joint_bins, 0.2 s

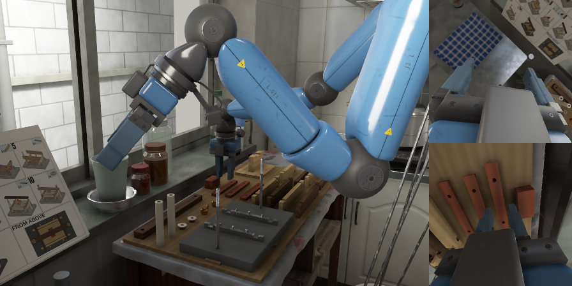R joints 5 33 48 1 -81 -92, 610 -253 64, 0 0 -100, 100 -5 0, 31. L joints 31 7 131 -1 -98 0, 475 465 343, 55 34 -76, 53 -85 0, 94. Torso joints 810. Base. Camera 97 915 496, 42 -88 -24, -90 -43 1

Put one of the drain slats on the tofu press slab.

128 128 127 128 129 128 85 129 127 128 128 129 128 255 125 128 128 128
